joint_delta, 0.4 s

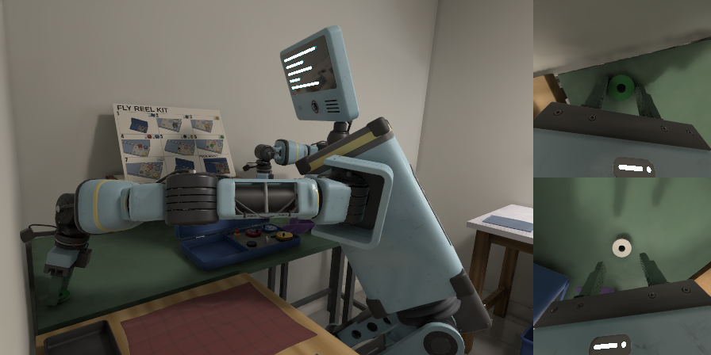R joints 130 58 -96 107 -86 91 -146, 501 -307 86, -1 -1 -100, 25 -97 1, 60. L joints 128 48 -112 56 92 -66 43, 665 515 17, 21 16 -97, 56 -83 -1, 48. Torso joints 334. Base. Camera -18 959 432, 36 -91 -18, -92 -38 5

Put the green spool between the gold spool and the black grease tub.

L500500500500500500500496 B500500500
